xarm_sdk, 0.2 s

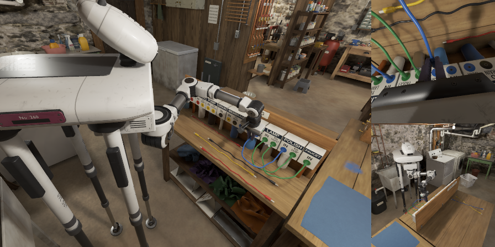R 759 75 1010, 27 17 -95, -55 83 -1, 11. Base. Camera 243 -577 1625, 17 79 -59, 98 -18 4
arm.set_servo_cartesian([758.9, 74.8, 1010.0, -179.4, 18.4, -146.3])
arm.set_gripper_position(86)
base.move(0.0, 0.0, 0.0)

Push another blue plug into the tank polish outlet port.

arm.set_servo_cartesian([771.6, 82.3, 999.9, -179.3, 19.7, -148.6])
arm.set_gripper_position(3)
base.move(0.2, 0.1, 0.0)
